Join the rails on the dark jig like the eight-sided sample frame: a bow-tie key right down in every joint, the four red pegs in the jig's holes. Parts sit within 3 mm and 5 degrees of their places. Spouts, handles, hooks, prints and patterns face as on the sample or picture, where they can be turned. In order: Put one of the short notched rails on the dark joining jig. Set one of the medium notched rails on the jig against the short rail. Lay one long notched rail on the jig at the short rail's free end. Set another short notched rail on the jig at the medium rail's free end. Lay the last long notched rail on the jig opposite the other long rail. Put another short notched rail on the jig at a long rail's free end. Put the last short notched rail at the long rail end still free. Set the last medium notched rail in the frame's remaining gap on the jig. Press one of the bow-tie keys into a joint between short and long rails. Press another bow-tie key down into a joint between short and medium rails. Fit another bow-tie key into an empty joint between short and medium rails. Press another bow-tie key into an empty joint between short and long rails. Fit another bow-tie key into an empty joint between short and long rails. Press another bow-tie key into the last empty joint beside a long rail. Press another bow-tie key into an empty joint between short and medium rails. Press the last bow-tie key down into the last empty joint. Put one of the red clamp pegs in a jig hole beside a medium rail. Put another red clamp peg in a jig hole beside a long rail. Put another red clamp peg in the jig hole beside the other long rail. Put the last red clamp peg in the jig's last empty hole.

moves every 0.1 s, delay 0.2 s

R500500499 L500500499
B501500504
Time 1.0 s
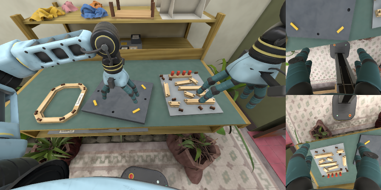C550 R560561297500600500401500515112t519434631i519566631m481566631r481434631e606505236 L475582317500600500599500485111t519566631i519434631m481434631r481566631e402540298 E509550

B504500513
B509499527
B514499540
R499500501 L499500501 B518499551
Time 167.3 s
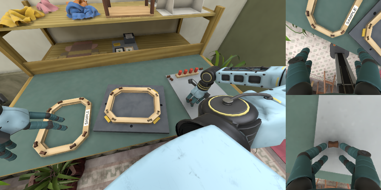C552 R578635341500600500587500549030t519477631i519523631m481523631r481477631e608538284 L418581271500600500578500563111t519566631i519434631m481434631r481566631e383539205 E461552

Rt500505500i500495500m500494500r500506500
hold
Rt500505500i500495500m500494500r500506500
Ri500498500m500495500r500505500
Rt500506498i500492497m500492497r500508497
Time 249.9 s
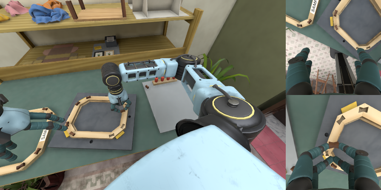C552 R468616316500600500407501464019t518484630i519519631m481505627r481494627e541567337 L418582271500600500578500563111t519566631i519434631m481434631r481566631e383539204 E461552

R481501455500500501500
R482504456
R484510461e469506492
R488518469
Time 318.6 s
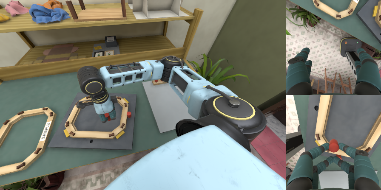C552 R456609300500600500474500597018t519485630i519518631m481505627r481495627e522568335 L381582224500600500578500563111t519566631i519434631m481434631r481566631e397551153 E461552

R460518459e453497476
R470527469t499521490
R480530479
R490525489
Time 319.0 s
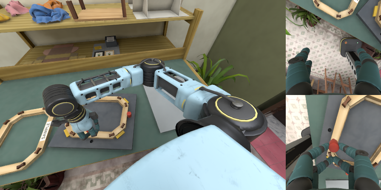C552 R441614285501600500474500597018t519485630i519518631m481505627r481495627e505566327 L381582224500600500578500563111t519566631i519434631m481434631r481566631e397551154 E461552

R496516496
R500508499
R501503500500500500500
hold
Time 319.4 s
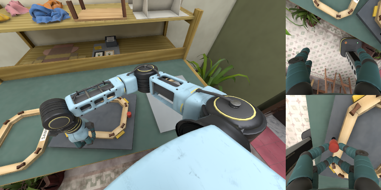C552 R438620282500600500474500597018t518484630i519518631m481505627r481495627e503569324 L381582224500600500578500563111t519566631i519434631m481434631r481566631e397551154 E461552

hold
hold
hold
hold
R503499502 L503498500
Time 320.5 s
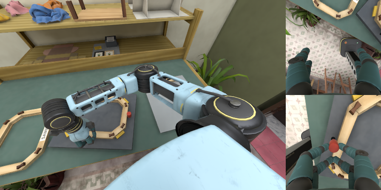C552 R439621283500600500474500597018t518484630i519518631m481505627r481495627e503570324 L381582224500600500578500563111t519566631i519434631m481434631r481566631e397551154 E461552

R501501499501500502500
R501503498503500504500
R501505498t501521490i499465480
R502507498
R502507499
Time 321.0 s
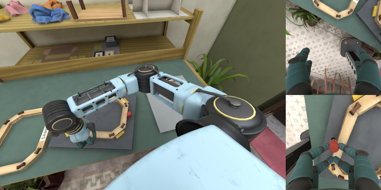C552 R439622282497600502474497597018t518484630i519518631m481505627r481495627e503570324 L381582224500600500578500563111t519566631i519434631m481434631r481566631e397551154 E461552

R502507500
R501507500
R501507500
R501509499
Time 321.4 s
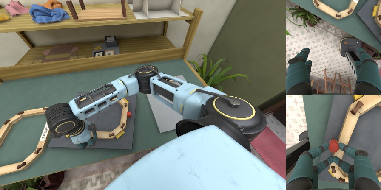C552 R439625282497600503474497597018t519484630i519518631m481505627r481495627e504571324 L381582224500600500578500563111t519566631i519434631m481434631r481566631e397551154 E461552

R501510500
R501511500
R502512500
R502511500
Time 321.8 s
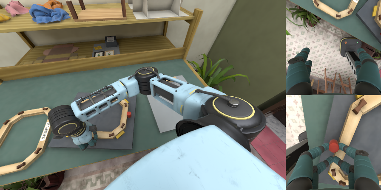C552 R438627282497600503474497597017t519485630i519518631m481505627r481495627e504572324 L381582225500600500578500563111t519566631i519434631m481434631r481566631e397551154 E461552

R502510500
hold
Rt499522490i500465481
hold
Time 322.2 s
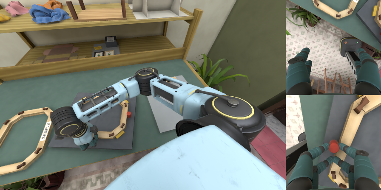C552 R438629282496600503474496597017t519485629i519519631m481505627r481495627e504573324 L381582225500600500578500563111t519566631i519434631m481434631r481566631e396551154 E461552

hold
R502505501t500511496i500481493m500489494r500511494
R502502501t501500500i500500499m500499500r500499500
R502500501t500498500i500502500m500502500r500498500
R502499501t500496500i500504500m500504500r500496500
R502497500t500496500i500504500m500504500r500497500
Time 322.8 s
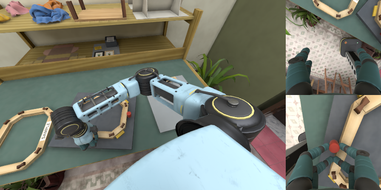C552 R438629282496600502474497597021t519483630i519521631m481506627r481492627e504573324 L381582225500600500578500563111t519566631i519434631m481434631r481566631e397551154 E461552

Ri500502500
Ri500499500m500504500r500497500
Rm500509502r500492502
R501500500t500498501i500499500m500510503r500490503
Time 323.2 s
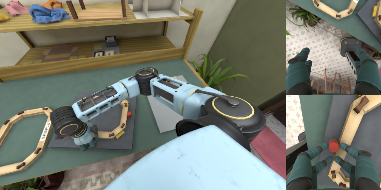C552 R439628282497600503474497597028t519480630i519524631m481510627r481489627e504573324 L381582224500600500578500563111t519566631i519434631m481434631r481566631e397551154 E461552

Rm500509503r500491503
Rm500506502r500494502
R502499500r500496501
R503492501
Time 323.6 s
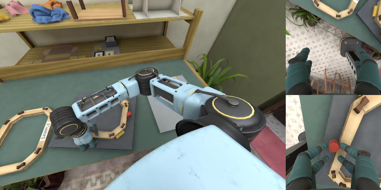C552 R439628282497600503474497597028t519478631i519522631m481520630r481480630e504573324 L381582224500600500578500563111t519566631i519434631m481434631r481566631e397551154 E461552

R506485505m500502500
R515475515e514487514
R526470527e526484521
R538476540e543486527
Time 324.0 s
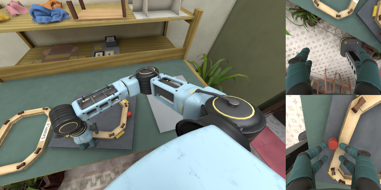C552 R440624284497600503474497597028t519478631i519522631m481523631r481478631e506571326 L381582224500600500578500563111t519566631i519434631m481434631r481566631e397551154 E461552

R545486547
R549495551499500499500
R550499552
R550500552
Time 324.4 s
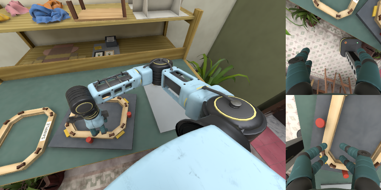C552 R454618299496600502474497597028t519478631i519522631m481523631r481478631e523567335 L381582224500600500578500563111t519566631i519434631m481434631r481566631e397551154 E461552

R550500552
R550500552
R550500552500500498500e560487498
R551500552
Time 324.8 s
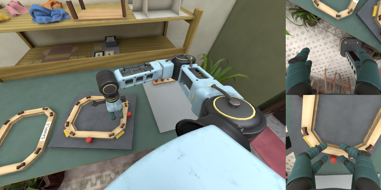C552 R470618317496600502474498597028t519478631i519522631m481523631r481478631e545566338 L381582224500600500578500563111t519566631i519434631m481434631r481566631e397551153 E461552

R550499552
R550500552
R550500552
R549500552500500499500
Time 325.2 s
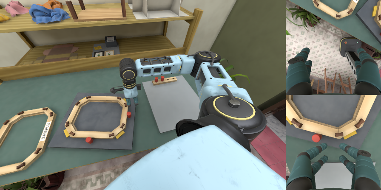C552 R487618335498600501474498597028t519478631i519522631m481523631r481478631e564561335 L381582224500600500578500563111t519566631i519434631m481434631r481566631e397551153 E461552

R549499551
R549499551
R549500551
R549500552
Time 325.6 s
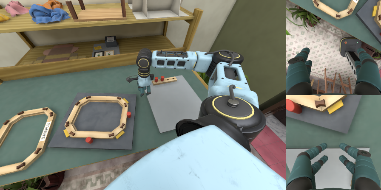C552 R503618353498600500474499597028t519478631i519522631m481523631r481478631e577558329 L381582224500600500578500563111t519566631i519434631m481434631r481566631e397551153 E461552

R549499552500500499500
R549499551
R549500550
R547500549501500499500
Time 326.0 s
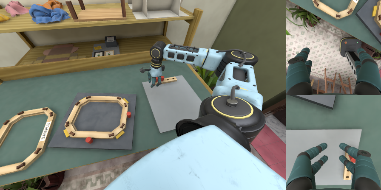C552 R520618371498600500474500597028t519478631i519522631m481523631r481478631e582556326 L381582224500600500578500563111t519566631i519434631m481434631r481566631e396551153 E461552

R544500546
R536499538
R527499529
R516499518501500499500
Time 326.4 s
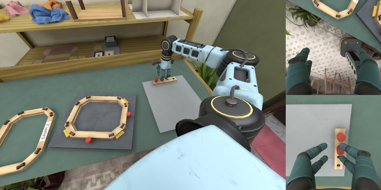C552 R535618387499600500474500597028t519478631i519522631m481523631r481478631e581557326 L381582224500600500578500563111t519566631i519434631m481434631r481566631e396551153 E461552

R508500509
hold
hold
hold
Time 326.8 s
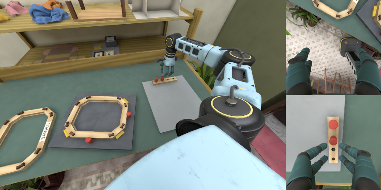C552 R539618392499600500474500597028t519478631i519522631m481523631r481478631e580557327 L381582224500600500578500563111t519566631i519434631m481434631r481566631e396551153 E461552

hold
hold
R500499498
R499499498
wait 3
R500506498e499497502
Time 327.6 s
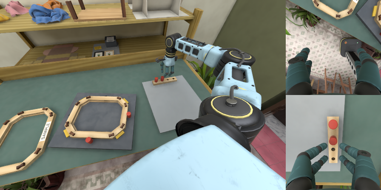C552 R539618392500600500474500597028t519478631i519522631m481523631r481478631e580557327 L381582224500600500578500563111t519566631i519434631m481434631r481566631e396551153 E461552

R500514498
R500519498
R500521499
R500517499500501500500
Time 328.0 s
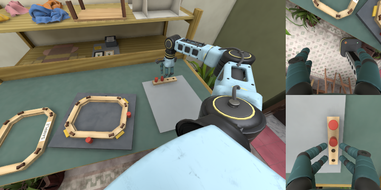C552 R539622392500600500474500597028t519478631i519522631m481523631r481478631e580557328 L381582224500600500578500563111t519566631i519434631m481434631r481566631e396551153 E461552

R500511499
R500505499
R500502499500500500500
hold
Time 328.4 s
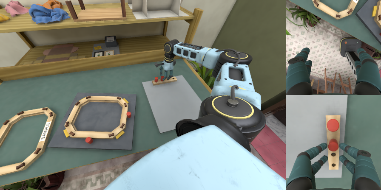C552 R539627392500600500475500597028t519478631i519522631m481523631r481478631e579558328 L381582224500600500578500563111t519566631i519434631m481434631r481566631e396551153 E461552

hold
hold
Rt500504500i500495500m500495500r500504500
Ri500491500m500490500
R501498499t500504500i500496500m500496500r500504500
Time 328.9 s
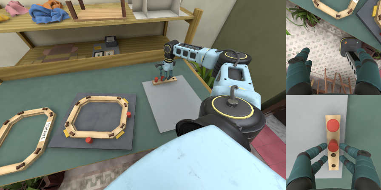C552 R539627392500600500475500597027t519479631i519522631m481522631r481478631e579558328 L381582224500600500578500563111t519566631i519434631m481434631r481566631e396551153 E461552

Rt500499500i500501500m500496500r500504500
Rm500497500r500504500
R500499499r500504500
Rt500506499i500492498m500494498r500506498
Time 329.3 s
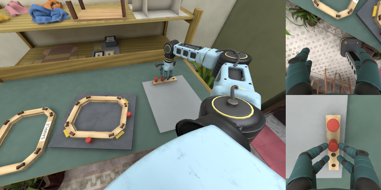C552 R539627392500600500475500597024t519480631i519520631m481516631r481483631e579558328 L381582224500600500578500563111t519566631i519434631m481434631r481566631e396551153 E461552

Rt500514495i500479492m500482492r500518492
Rt500522491i500468484m500472484r500527485
Rt500522490i500467482m500475485r500525485
Rt499522490i500466481
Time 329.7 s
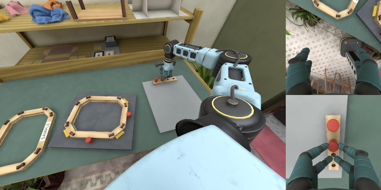C552 R539627392500600500475500597018t519483630i519517631m481505627r481494627e579558328 L381582224500600500578500563111t519566631i519434631m481434631r481566631e396551153 E461552

hold
R500498499
R501490499t500522490
R501479499
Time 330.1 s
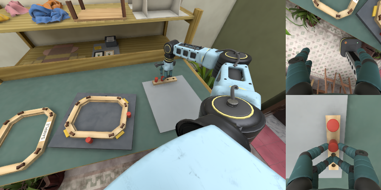C552 R539627392500600500475500597018t518483630i519517631m481505627r481494627e579558328 L381582224500600500578500563111t519566631i519434631m481434631r481566631e396551153 E461552

R501462499
R500451499
R500454499
R500465499
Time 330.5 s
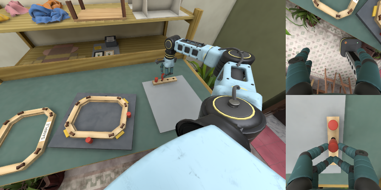C552 R539616392500600500475500597018t518483630i519517631m481505627r481494627e580556327 L381582224500600500578500563111t519566631i519434631m481434631r481566631e396551153 E461552

R501480499
hold
hold
hold
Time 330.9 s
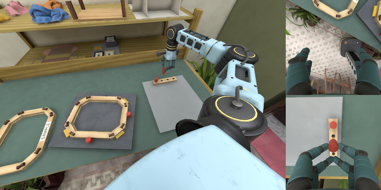C552 R539607392500600500475500597018t518483630i519517631m481505627r481494627e580554327 L381582224500600500578500563111t519566631i519434631m481434631r481566631e396551153 E461552

B500501500
B504509500
B512522500
B519534500
B521541500
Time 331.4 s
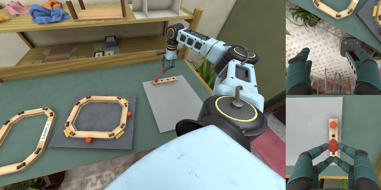C552 R538607392499600500475500597018t518483630i519517631m481505627r481494627e576554327 L380581224499600499578501563111t519566631i519434631m481434631r481566631e392551153 E461552

B520540500
B516531500
B509516501
hold
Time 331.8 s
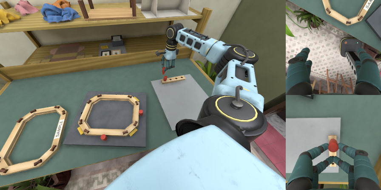C552 R539606392501600500475500597018t518483630i519517631m481505627r481494627e581554328 L381583224501600500578500563111t519566631i519434631m481434631r481566631e397551154 E461552

hold
Ri499466481
Ri499466481
R494498498i499466481
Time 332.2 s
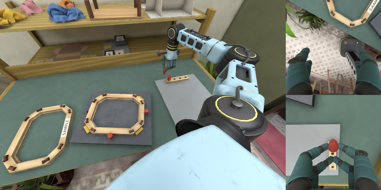C552 R539607392500600500475500597018t518483630i519517631m481505627r481494627e580554327 L381581224499600500578501563111t519566631i519434631m481434631r481566631e396551153 E461552

Ri499466481
Ri498466481
Ri498466481
Ri498466481
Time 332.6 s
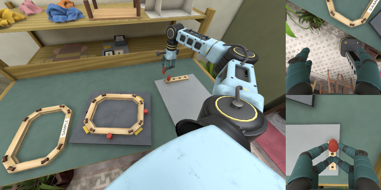C552 R539607392500600500475500597018t518483630i519517631m481505627r481494627e581554328 L381582224500600500578500563111t519566631i519434631m481434631r481566631e397551153 E461552

Ri498466481
Ri498466481
Ri498466481
R499499498i498466481
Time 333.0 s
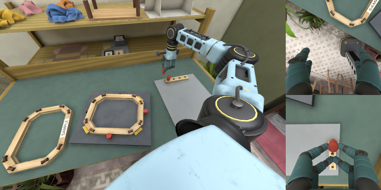C552 R539607392500600500475500597018t518483630i519517631m481505627r481494627e580554327 L381582224500600500578500563111t519566631i519434631m481434631r481566631e396551153 E461552

R496499496i498466481
R487500493i498466481
R473500487i498466481
R459500481i498466481
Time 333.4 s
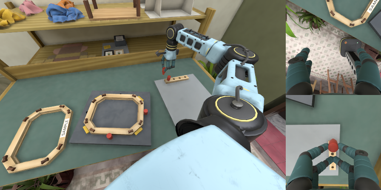C552 R538607391500600500475500597018t518483630i519517631m481505627r481494627e580554328 L381582224500600500578500563111t519566631i519434631m481434631r481566631e396551153 E461552

R449500477i498466481
R444501474i498466481
R442501473i498466481
R442501473i498466481
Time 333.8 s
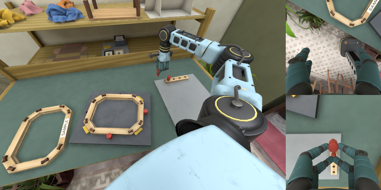C552 R524607385500600500475500597018t518483630i519517631m481505627r481494627e576556330 L381582224500600500578500563111t519566631i519434631m481434631r481566631e396551153 E461552

R442500474i498466481
R442500474i497466481e467503513
R442500473i497466481e465502512
R443501473i497466481e462503511
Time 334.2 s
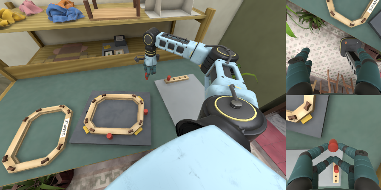C552 R504608376500600500475500597018t518483630i519517631m481505627r481494627e566558335 L381582224500600500578500563111t519566631i519434631m481434631r481566631e397551153 E461552

R443501473i497466481e458503510
R444504474i497466481
R445512475499500501500i497466480
R450521477i497466480
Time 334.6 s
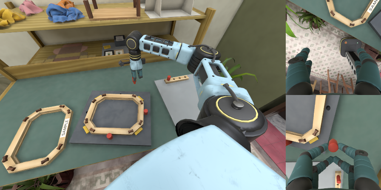C552 R483608367500600500475500597018t518483630i519517631m481505627r481494627e552559338 L381582224500600500578500563111t519566631i519434631m481434631r481566631e397551153 E461552

R459529481t501521491i497466480
R470530486i497466480
R483524491i497466480
R493515495i497466480
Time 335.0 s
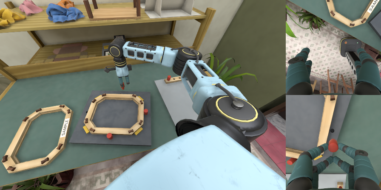C552 R467616360500600499475501597018t519483630i519517630m481505627r481494627e539563338 L381582224500600500578500563111t519566631i519434631m481434631r481566631e397551153 E461552

Ri497466480
Ri497466480
R501500500i497466480
Ri497466480
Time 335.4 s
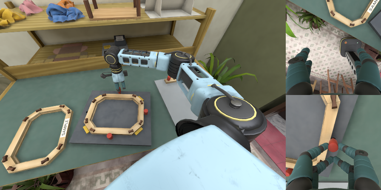C552 R463621358500600499475501597018t519483630i519517630m481505627r481494627e537564338 L381582224500600500578500563111t519566631i519434631m481434631r481566631e397551153 E461552

Ri497466480
Ri497466480
Ri497466480
Ri497466480
R502499500i497466480
Ri497466480
Ri497466480
Ri497466480
Ri497466480
Ri497466480
R502500500i497466480
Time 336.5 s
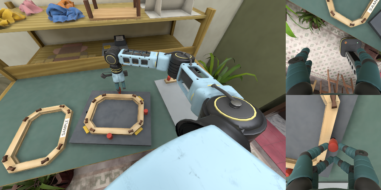C552 R464621358500600499475501597018t519483630i519517630m481505627r481494627e538564338 L381582224500600500578500563111t519566631i519434631m481434631r481566631e397551153 E461552

R502503500501500500500i497466480
R502507499502499499500i498466480
R502509499i498466480
R502508499i498466480
R502507500501500500500i498466480
R501507500i498466480
